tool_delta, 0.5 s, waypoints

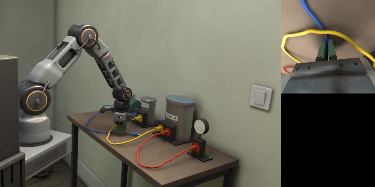R -54 514 1346, 4 100 -2, 16 1 99, 6. Base. Camera 530, 2 23 97, 100 -8 0

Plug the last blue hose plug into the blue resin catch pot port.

R491494500500500500540 B500500500
